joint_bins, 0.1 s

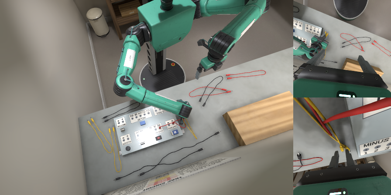R joints 102 35 -120 88 -50 81 60, 552 -190 34, -47 18 -86, -35 -94 0, 22. L joints 122 9 -95 79 -59 97 -110, 554 -47 346, 0 0 -100, 0 100 0, 110. Torso joints 554. Base. Camera 813 -467 1033, -38 10 -92, 46 88 -10

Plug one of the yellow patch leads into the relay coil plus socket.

127 128 128 129 127 126 128 52 128 128 128 128 128 128 128 255 128 128 128 128
